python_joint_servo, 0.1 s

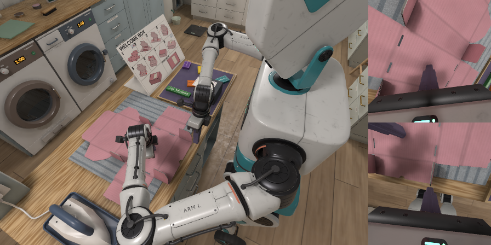R joints 88 21 -104 121 -102 69 -74, 309 -2 32, 1 16 -99, -7 -98 -16, 0. L joints 75 42 -91 101 81 -62 91, 480 103 16, 12 -32 -94, 51 -80 33, 0. Torso joints 372. Base. Camera 159 460 791, 25 -56 -79, -92 -38 -2
right.servo_j([1.530, 0.366, -1.822, 2.112, -1.785, 1.210, -1.290])
right.gripper.move(0.000)
left.servo_j([1.312, 0.727, -1.584, 1.757, 1.412, -1.088, 1.583])
left.gripper.move(0.000)
torso.move(0.372)
base.move(0.000, 0.000, 0.000)

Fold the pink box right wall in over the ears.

right.servo_j([1.540, 0.376, -1.808, 2.074, -1.750, 1.211, -1.343])
left.servo_j([1.299, 0.718, -1.592, 1.739, 1.406, -1.075, 1.572])
